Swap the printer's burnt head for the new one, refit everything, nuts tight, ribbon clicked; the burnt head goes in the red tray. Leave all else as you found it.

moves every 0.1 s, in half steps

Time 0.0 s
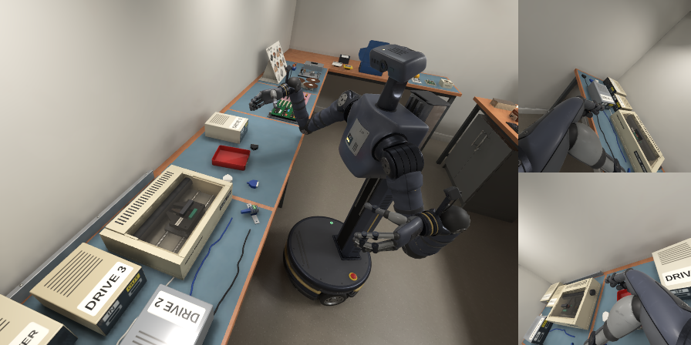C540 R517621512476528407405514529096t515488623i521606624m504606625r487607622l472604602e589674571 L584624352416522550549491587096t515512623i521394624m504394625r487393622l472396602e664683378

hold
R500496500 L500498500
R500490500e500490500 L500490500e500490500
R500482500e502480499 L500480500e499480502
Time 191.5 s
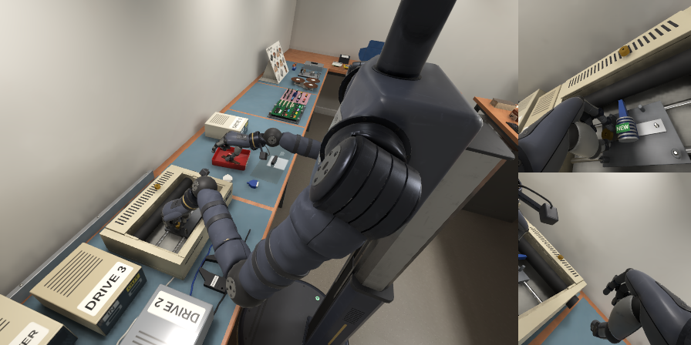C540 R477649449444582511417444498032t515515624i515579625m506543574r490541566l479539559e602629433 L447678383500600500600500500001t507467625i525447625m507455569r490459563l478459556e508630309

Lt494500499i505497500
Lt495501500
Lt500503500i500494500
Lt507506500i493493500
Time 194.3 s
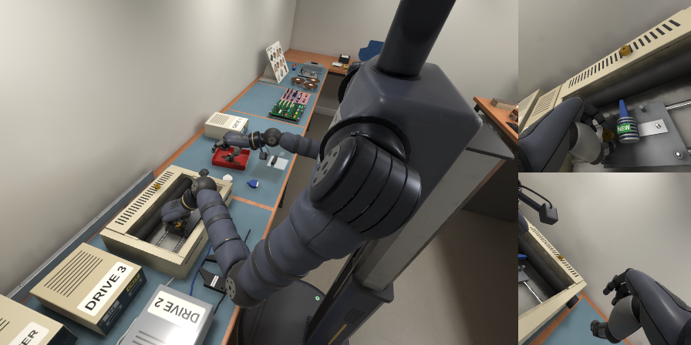C540 R477649449444582511417444498032t515514624i515579625m506543574r490541566l479539559e602629433 L447679382500600500600500501010t516472624i516439625m507455569r490459563l478459556e508630309

Lt501482496i502518495
Lt498483496
Li503517494
Lt498483495i504518493
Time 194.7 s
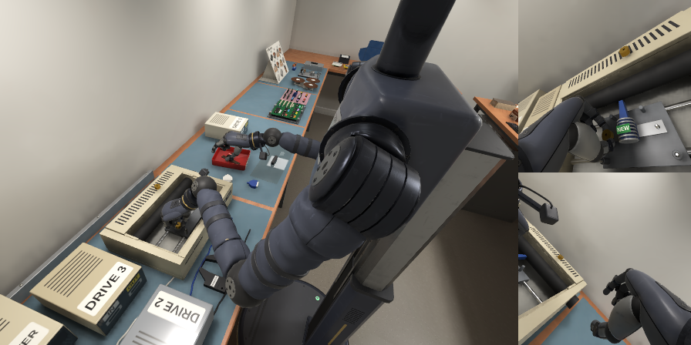C540 R477649449444582511417444498032t515515624i515579625m506543574r490541566l479539559e602629433 L447678383500600500600500500007t515470625i516441626m507455569r490459563l478459556e508630309

Lt498482495
Lt499481495
Li502517494
Lt501480496
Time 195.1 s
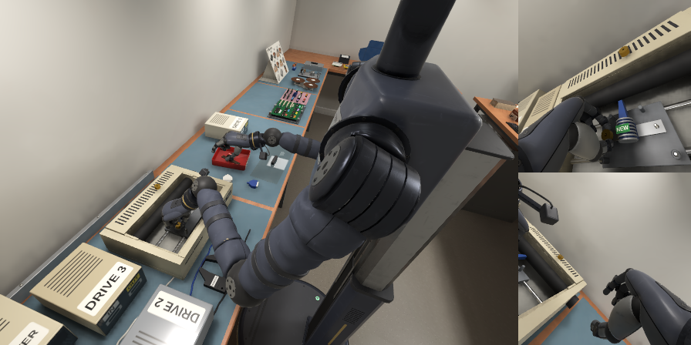C540 R477649449444582511417444498032t515514624i515579625m506543574r490541566l479539559e602629433 L447679383500600500600500500005t511469625i521443625m507455569r490459563l478459556e508630309

Li500517494
Li496515494
Lt495498500i503499501
Lt493500500i505496501
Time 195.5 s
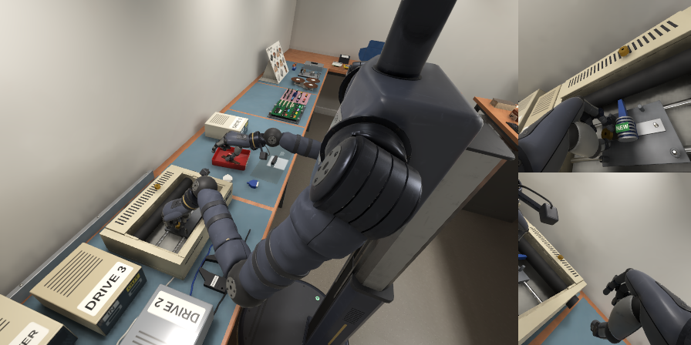C540 R477649449444582511417444498032t515514624i515579625m506543574r490541566l479539559e602629433 L448678383500600500600500500000t506467625i526447625m507455569r490459563l478459556e508630309

Lt495501499i505496500
Lt501504499i499493500
Lt509507500i492492500
Lt513507500i487493500
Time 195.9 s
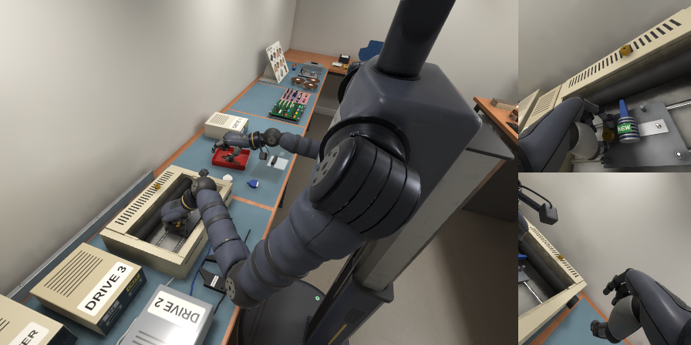C540 R477649448444582511417444498032t515515624i515579625m506543574r490541566l479539559e602629433 L447679382500600500600500501008t504470624i527440625m507455569r490459563l478459556e508630309

Lt512503500i489497500
Lt507496499i494505499
Lt504487497i500513497
Lt502482496i502518495
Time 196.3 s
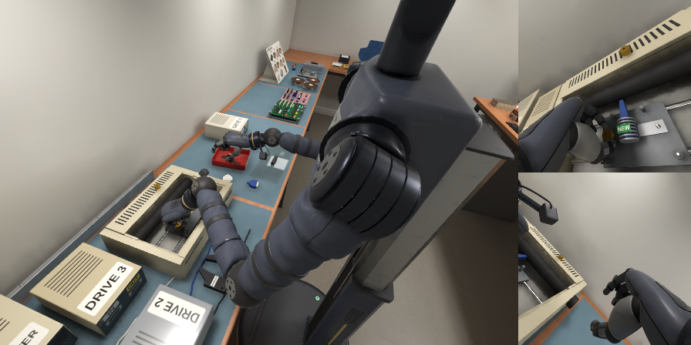C540 R477649449444582511417444498032t515514624i515579625m506543574r490541566l479539559e602629433 L447679382500600500600500501009t516471624i516440625m507455569r490459563l478459556e508630309

Lt498483496i503518495
Li502517494
Lt498483495i503517494
Lt499482495
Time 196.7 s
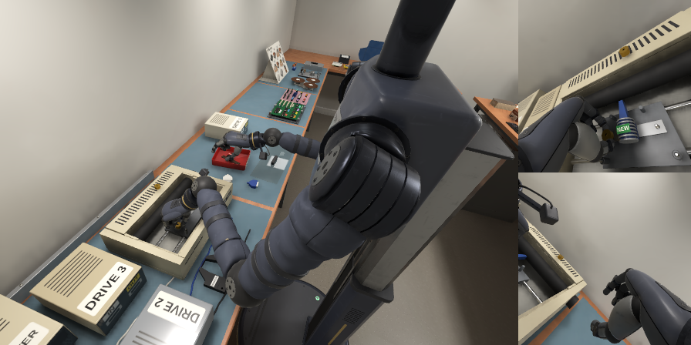C540 R477649449444582511417444498032t515514624i515579625m506543574r490541566l479539559e602629433 L447678383500600500600500500007t514470625i517442626m507455569r490459563l478459556e508630309

Lt499481495i503517493
Lt500480495i502517493
Lt501480496i501517494
Li499517494
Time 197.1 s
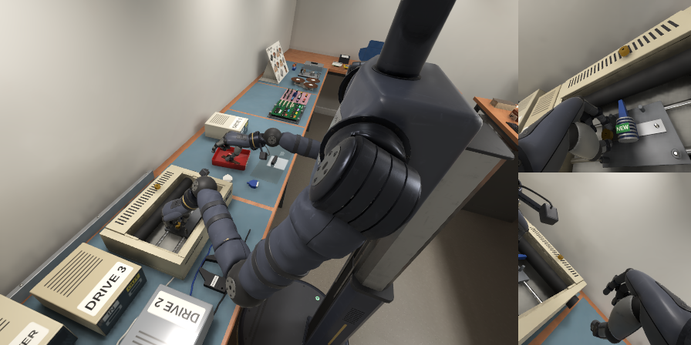C540 R477649449444582511417444498032t515515624i515579625m506543574r490541566l479539559e602629433 L447679383500600500600500500003t508468625i524446625m507455569r490459563l478459556e508630309

Lt504481496
Lt496497500i502500501
Lt495500500i504497501
Lt495501499i504496500
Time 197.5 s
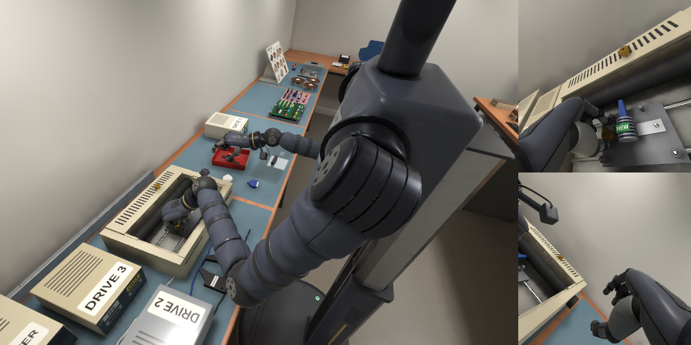C540 R477649449444582511417444498032t515515624i515579625m506543574r490541566l479539559e602629433 L448678383500600500600500500001t503467625i527447626m507455569r490459563l478459556e508630309

Lt499503500i501494500
Lt506506500i495492500
Lt512507500i489492500
Lt513506500i487495500
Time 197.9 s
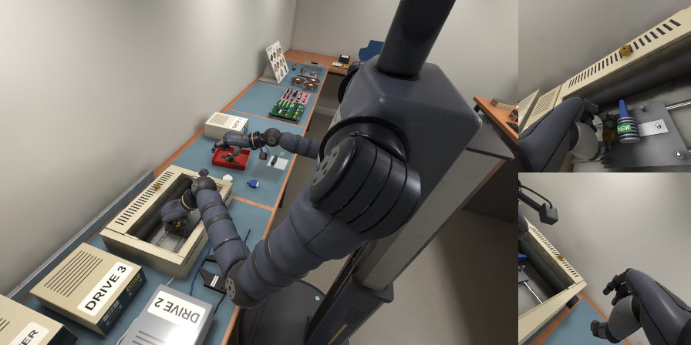C540 R477649449444582511417444498032t515514624i515579625m506543574r490541566l479539559e602629433 L447679382500600500600500501010t507472625i524439626m507455569r490459563l478459556e508630309

Lt509500499i491501499
Lt505490498i497510498
Lt503483496i502517496
Lt498482496i503518495
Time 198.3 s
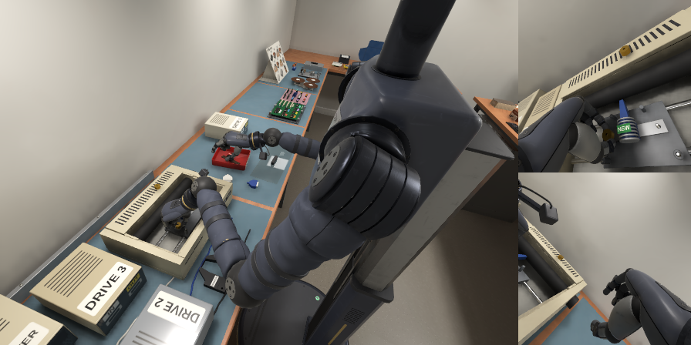C540 R477649449444582511417444498032t515515624i515579625m506543574r490541566l479539559e602629433 L447679382500600500600500501008t516471624i516440625m507455569r490459563l478459556e508630309

hold
Li503517494
Lt498482495i503518493
Li503518493
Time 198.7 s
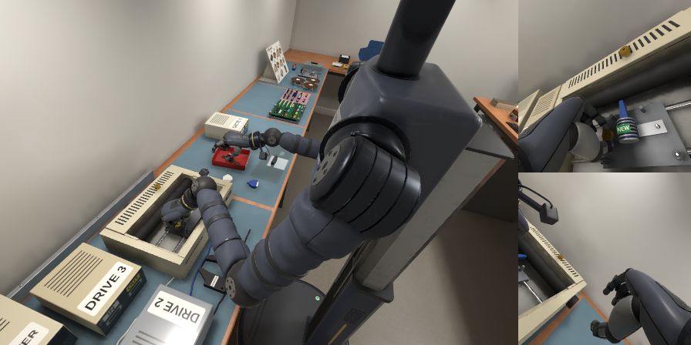C540 R477649449444582511417444498032t515514624i515579625m506543574r490541566l479539559e602629433 L447678382500600500600500501007t512470625i518441626m507455569r490459563l478459556e508630309

Lt501481495i503518493
Lt502480496i503518494
hold
Lt505481496i497517494
